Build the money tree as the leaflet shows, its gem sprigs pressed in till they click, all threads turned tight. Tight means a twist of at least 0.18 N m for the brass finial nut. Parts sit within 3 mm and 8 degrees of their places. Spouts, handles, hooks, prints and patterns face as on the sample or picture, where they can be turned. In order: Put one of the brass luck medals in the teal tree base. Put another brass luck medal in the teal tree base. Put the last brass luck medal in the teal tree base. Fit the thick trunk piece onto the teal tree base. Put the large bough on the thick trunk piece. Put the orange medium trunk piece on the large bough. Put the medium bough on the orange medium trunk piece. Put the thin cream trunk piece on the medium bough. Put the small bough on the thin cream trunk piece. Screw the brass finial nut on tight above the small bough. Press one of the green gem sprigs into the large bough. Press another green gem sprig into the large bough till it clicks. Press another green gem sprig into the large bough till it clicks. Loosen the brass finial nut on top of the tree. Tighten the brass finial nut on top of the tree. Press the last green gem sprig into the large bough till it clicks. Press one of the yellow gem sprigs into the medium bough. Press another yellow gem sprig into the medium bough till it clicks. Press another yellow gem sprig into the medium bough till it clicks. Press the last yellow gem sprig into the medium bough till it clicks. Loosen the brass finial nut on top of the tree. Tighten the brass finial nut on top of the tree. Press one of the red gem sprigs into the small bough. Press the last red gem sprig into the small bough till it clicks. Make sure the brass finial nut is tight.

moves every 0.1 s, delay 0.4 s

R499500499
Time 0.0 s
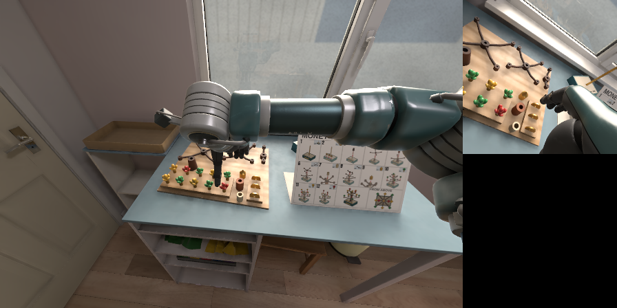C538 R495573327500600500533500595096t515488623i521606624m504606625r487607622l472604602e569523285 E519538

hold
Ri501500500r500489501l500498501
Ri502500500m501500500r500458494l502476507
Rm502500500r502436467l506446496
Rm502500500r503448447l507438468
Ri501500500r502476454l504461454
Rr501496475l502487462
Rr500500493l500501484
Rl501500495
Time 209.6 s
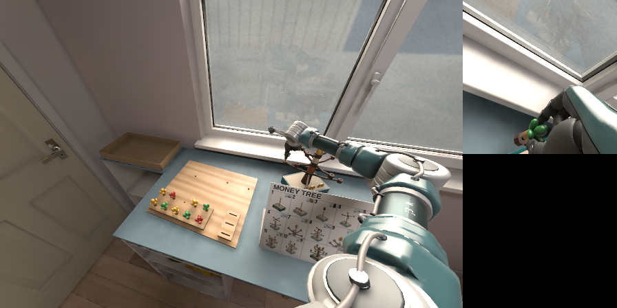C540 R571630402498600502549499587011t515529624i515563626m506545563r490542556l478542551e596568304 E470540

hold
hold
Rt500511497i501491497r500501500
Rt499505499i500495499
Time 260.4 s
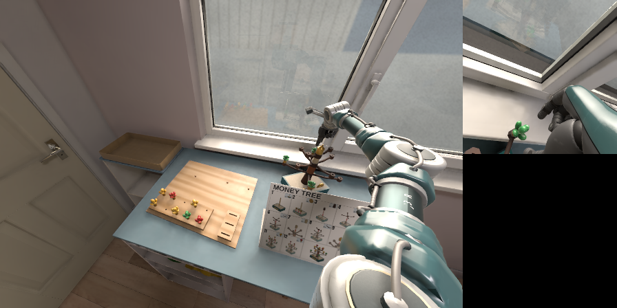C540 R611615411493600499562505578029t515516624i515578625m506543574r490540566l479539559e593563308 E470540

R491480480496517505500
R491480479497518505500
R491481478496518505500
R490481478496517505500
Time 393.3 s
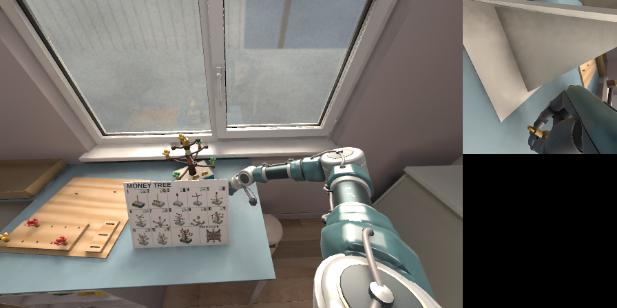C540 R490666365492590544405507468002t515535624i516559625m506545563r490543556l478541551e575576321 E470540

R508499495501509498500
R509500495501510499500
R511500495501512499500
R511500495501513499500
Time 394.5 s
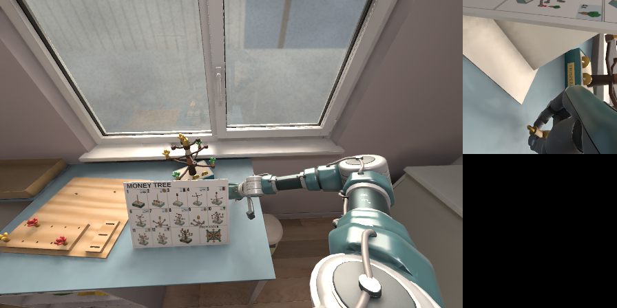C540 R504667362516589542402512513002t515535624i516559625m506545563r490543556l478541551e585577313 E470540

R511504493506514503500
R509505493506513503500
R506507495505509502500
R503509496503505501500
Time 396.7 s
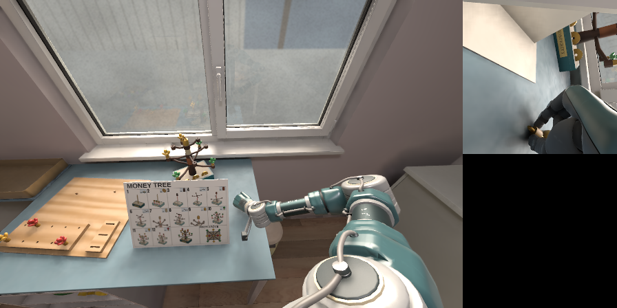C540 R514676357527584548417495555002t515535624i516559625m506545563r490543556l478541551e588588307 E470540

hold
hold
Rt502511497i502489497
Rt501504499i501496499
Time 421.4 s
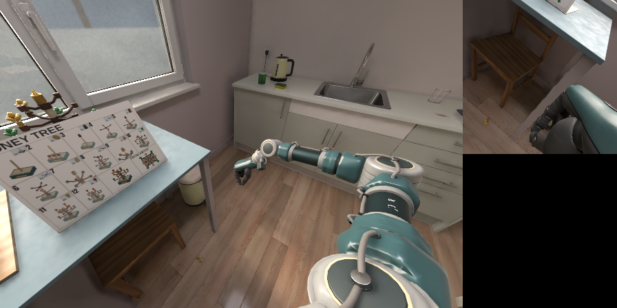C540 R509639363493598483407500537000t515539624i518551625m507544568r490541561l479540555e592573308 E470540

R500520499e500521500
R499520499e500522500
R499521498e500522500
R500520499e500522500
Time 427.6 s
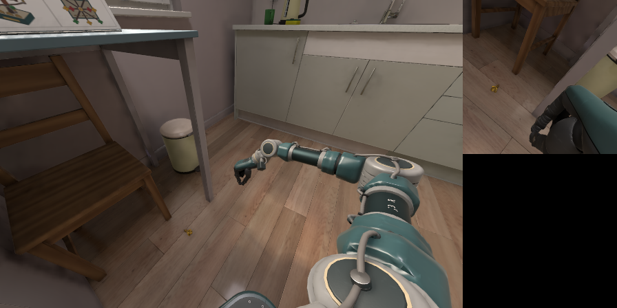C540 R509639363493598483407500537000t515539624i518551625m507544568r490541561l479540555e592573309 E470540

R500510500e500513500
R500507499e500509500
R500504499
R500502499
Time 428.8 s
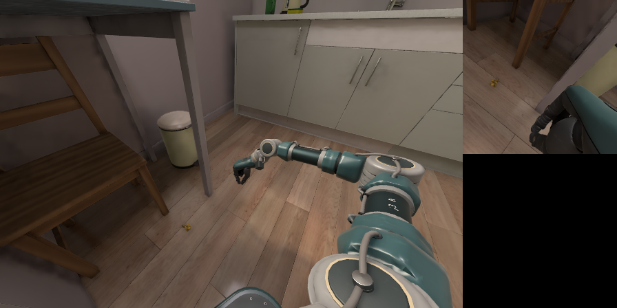C540 R507638363492598483409500542000t515539624i518551625m507544568r490541561l479540555e592572309 E470540

R482513495499512500500t500497500r500500501
R482513495499512500500l500500501
R483512495500512500500r500500501
R482511495500512500500
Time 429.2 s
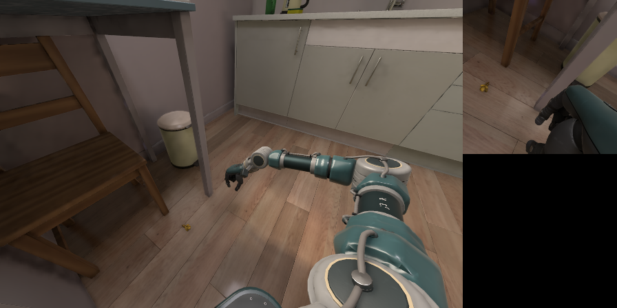C540 R499645361490598483418501558016t515525624i515568626m507544574r490540565l479539559e590575311 E470540

R482512495499512500500
R481514494499512500500t500501500
R480514494499513501500
R479515493499514501500
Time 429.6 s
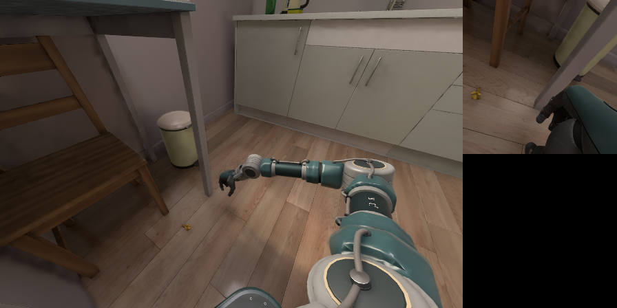C540 R491650359487598484430502571019t515523624i515570626m507544574r490540566l479539560e586579313 E470540

R476516493500516500500
R474518493500517500500
R473519492499518501500
R473519492499518501500e471526501
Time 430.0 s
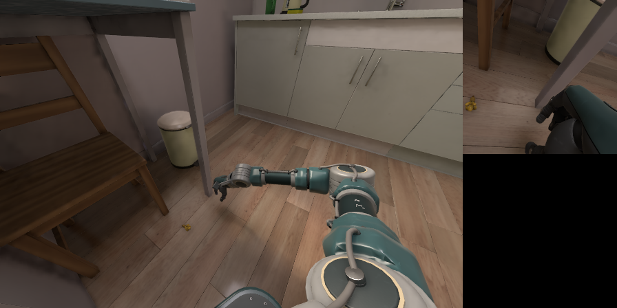C540 R482656357483597484445504583018t515524624i515570626m507544574r490540566l479539560e580585315 E470540

R473519492499518501500
R473519492499518501500
R473520491499518501500
R472519492500518501500
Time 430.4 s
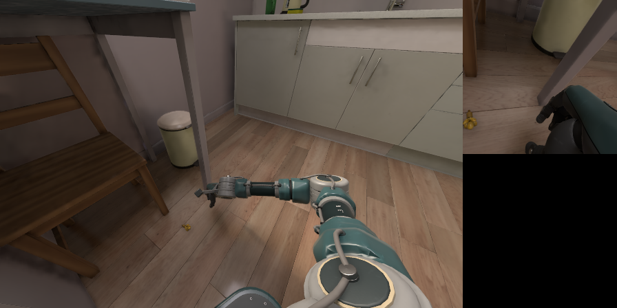C540 R471664354478597487468505595018t515524624i515570626m507544574r490540566l479539560e571597316 E470540

R472519492500518501500
R472520491500518501500e460521490
R473523491500518501500e458519488
R472525492500517501500e457519485
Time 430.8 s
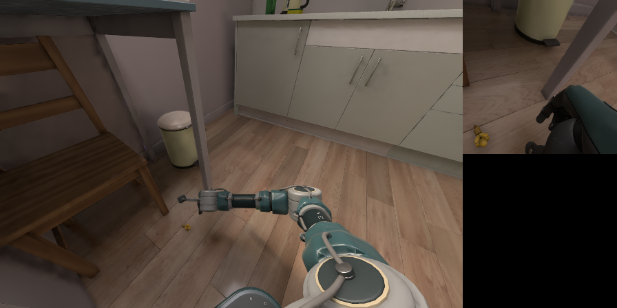C540 R459673351474596492494507600018t515524624i515570626m507544574r490540566l479539560e556608315 E470540

R474526494500515502500e460517484
R477526495501513502500e463513484
R480526496501511502500e466509484
R483526497501509502500
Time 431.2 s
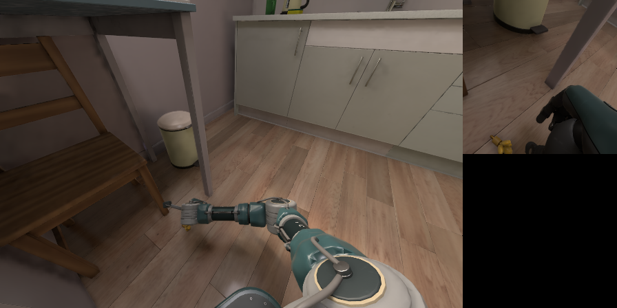C540 R447683348471596498521508597018t515524624i515570626m507544574r490540566l479539560e539618311 E470540

R486524498501507501500
R489520499501505501500
R494510500
R498503500
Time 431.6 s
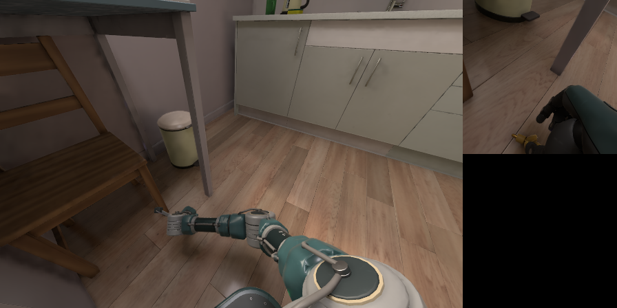C540 R437695346468595504539509592018t515524624i515570626m507544574r490540566l479539560e523624304 E470540

hold
R500499500
hold
hold
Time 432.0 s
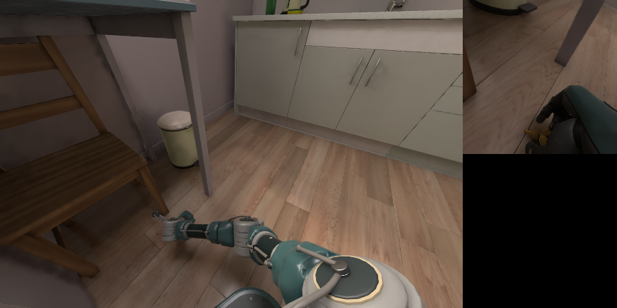C540 R433702346467594507544509589018t515524624i515570626m507544574r490540566l479539560e513626299 E470540

R501500501
R501500502
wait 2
R503505501
R506510502
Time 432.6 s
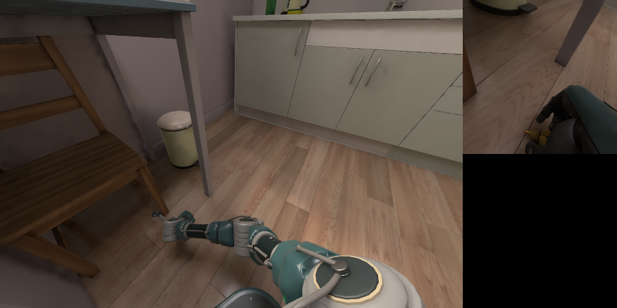C540 R433702346467594507544509589018t515524624i515570626m507544574r490540566l479539560e513626299 E470540

R505512502
R503512501
R501512500
R500510499
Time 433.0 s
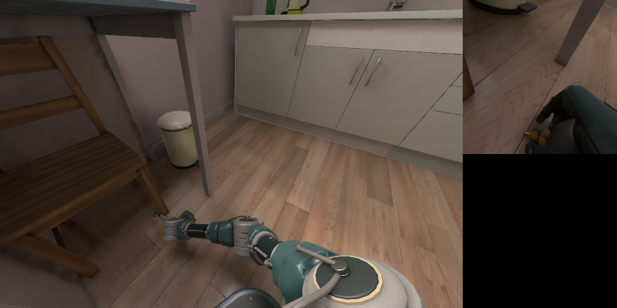C540 R434704347467594507544509589018t515524624i515570626m507544574r490540566l479539560e513626299 E470540

R500506499
hold
hold
R499500499503499498500t500503500i500498500
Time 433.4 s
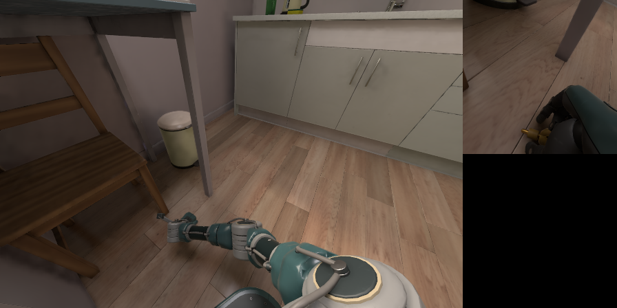C540 R435708347467594507544509589018t515524624i515570626m507544574r490540566l479539560e512627297 E470540

R499500499506497497500t500505500i500496500
R498500499506497498500i500496500
R499501500505498498500t500504500i500495500
Rt500504500i500495500
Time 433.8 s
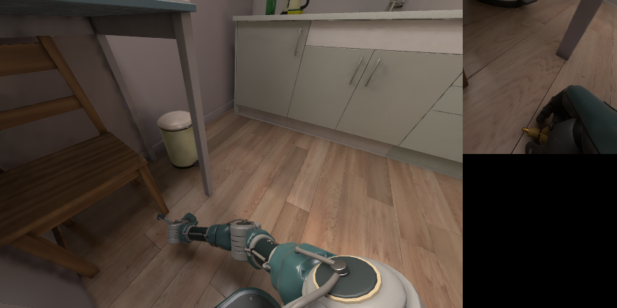C540 R435710347468594508544508589018t515524624i515570626m507544574r490540566l479539560e511627296 E470540

Rt500504500i500495500
Rt500505500i501495500
Rt500505500i501495500
Rt500506500i501495500
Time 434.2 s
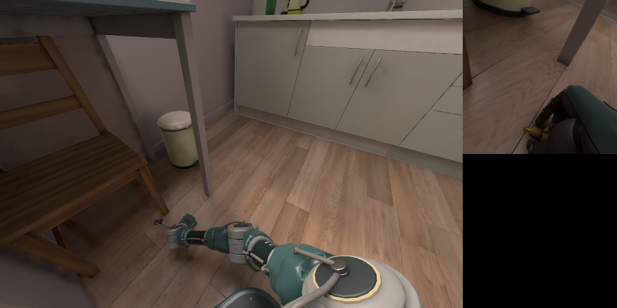C540 R435710347471595514541499591010t515529624i515565626m507544574r490540566l479539560e509627295 E470540

R501500500t500507499i500495500
Rt500506498i500496498
Rt500510496i501491496m500500498r500500498l500501498
Rt501513495i503486494m500500497r500500497l501500497
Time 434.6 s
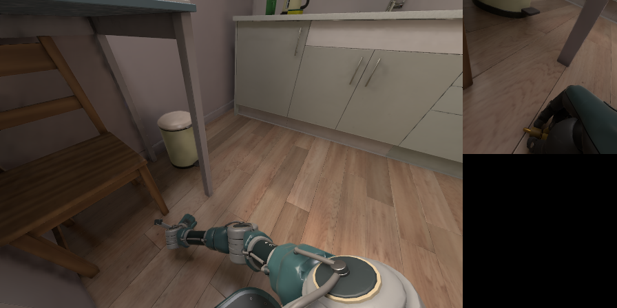C540 R435710347470595514541499591005t515532625i516560626m507544574r490540566l479539560e509627295 E470540

Rt500509497i501491497
Rt500507498i501494498m500500497r500500497l501500497
Rm500500497r500500497
Rm500500497l500500498
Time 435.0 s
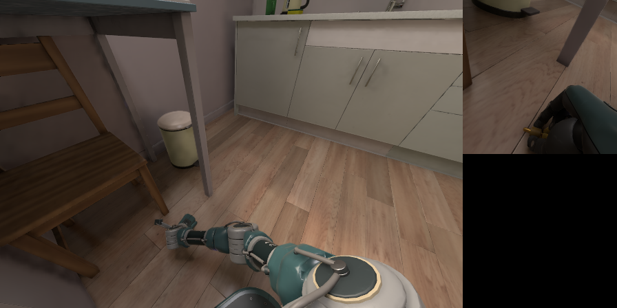C540 R435710347471595514541499591003t515533624i516558625m507544573r490540565l479539559e509627295 E470540

Ri501493498m500500497r500500497l500501498
hold
Rm500500497r500501498
hold
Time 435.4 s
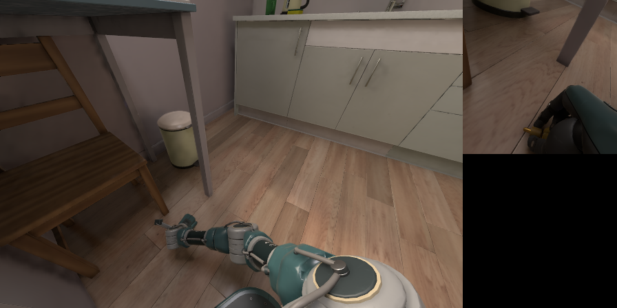C540 R435710347471595514541499591003t515533624i516559625m507544570r490540562l479539555e509627295 E470540

R500499500l500501499
R500497500r499501499
R500495500
R500493500
R500492500
R500492500
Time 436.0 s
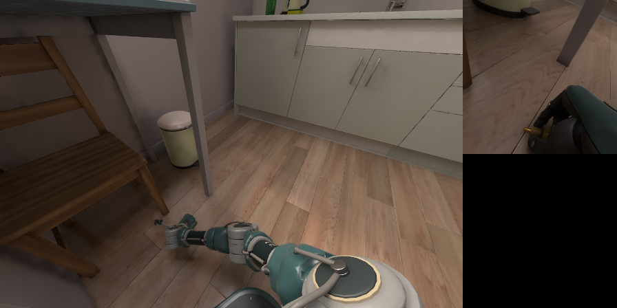C540 R435710347471595514541499591003t515533624i516559625m507544566r490541559l479541553e509627295 E470540

R500493500e502497505
R500495500e501497504
R500498500e500499502
hold
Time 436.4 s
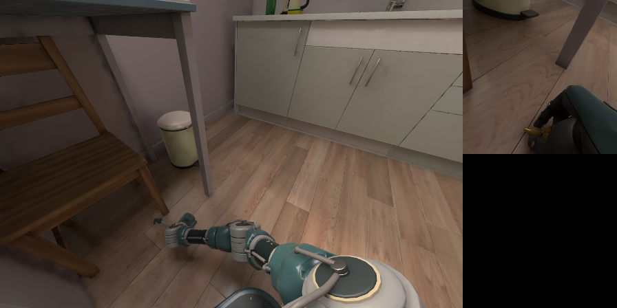C540 R435707347471595514541499591003t515533624i516559625m507544566r490541558l478541553e511627296 E470540

hold
R504497496500498499500
R508495492499496498500
R511494489499495498500
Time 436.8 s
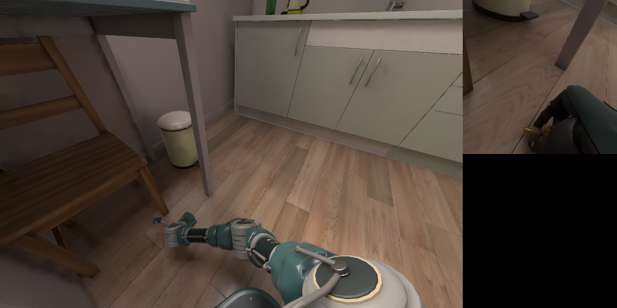C540 R435706347471595514541499591003t515533624i516559625m507544566r490541558l478541553e512626297 E470540

R512494489499495498500
R511495489498495498500
R509495491499495498500
R506497494
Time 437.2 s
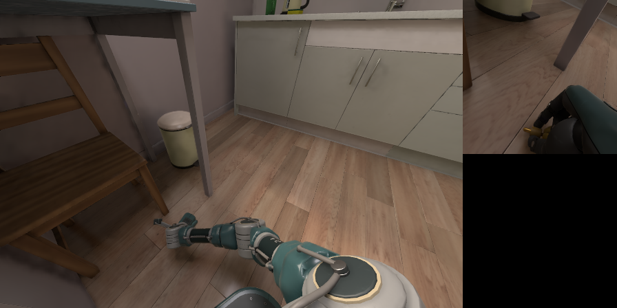C540 R437705345472595512537499593003t515533624i516559625m507544566r490541558l478541553e515627298 E470540

hold
hold
hold
hold
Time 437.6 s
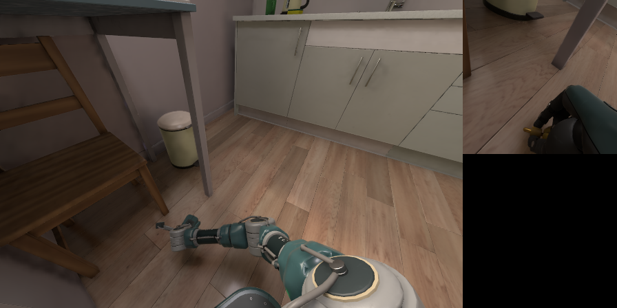C540 R442703341474596509531500595003t515533624i516559625m507544566r490541558l478541553e523627300 E470540

R502490497499497498500
R505480494498494496500
R509472492499491494500e517490515
R510468490499490493500
R510465490498489493500i501492497r500501500
R509465489498489493500t501509498i502490497m500500499r500501499l500500499
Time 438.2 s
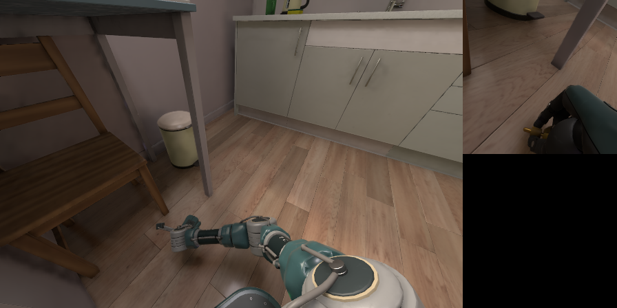C540 R442701340475596508529500596003t515533624i516559625m507544566r490541558l478541553e525627300 E470540

R509465489499489493500t501510497i502489496m500500498r500501498
R510466489500489493500t501512497i502488496r500501498e511485515
R510466489500489492500t502514496i502487496m500501498l500501499
R510466489500489492500t502515495i502486495
